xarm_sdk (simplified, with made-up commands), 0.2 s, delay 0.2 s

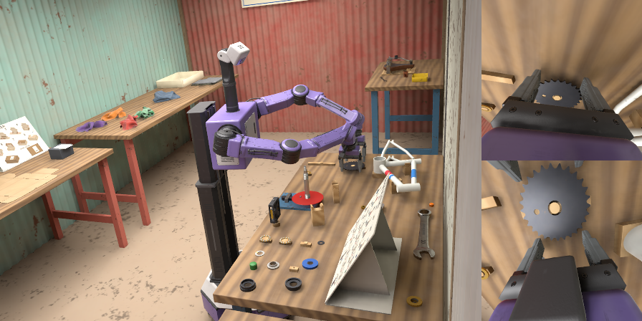R 593 82 25, 3 20 -98, 99 -13 0, 78. L 608 205 26, -3 -21 -98, 99 -13 0, 78. Base. Camera 710 -2055 933, -28 89 -35, 96 25 -13
right.set_servo_cartesian([592.7, 82.1, 24.9, 179.9, -11.8, 82.4])
right.set_gripper_position(704)
left.set_servo_cartesian([608.1, 205.4, 25.6, -179.7, 12.2, 82.6])
left.set_gripper_position(705)
base.move(0.0, 0.0, 0.0)

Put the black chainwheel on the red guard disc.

right.set_servo_cartesian([592.9, 88.0, 18.2, 179.6, -12.2, 82.4])
left.set_servo_cartesian([607.1, 199.8, 18.0, -179.9, 12.2, 82.6])
